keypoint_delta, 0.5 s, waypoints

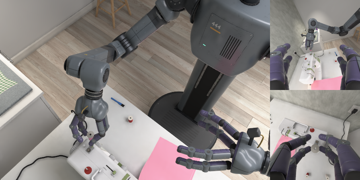R -162 800 252, -17 82 -55, -96 -1 29, 22, tips 22 -20 176, 22 21 176, -22 21 176, -22 -22 176. L 181 616 200, -84 28 46, 54 38 75, 151, tips 22 88 176, 22 -88 176, -22 -88 176, -22 88 176. Camera 1205, 1 87 50, 100 -1 0

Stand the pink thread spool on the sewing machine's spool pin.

R497504437507497496499498498t500500500i500500500m500491498r500509498 L500500500501500501500500501
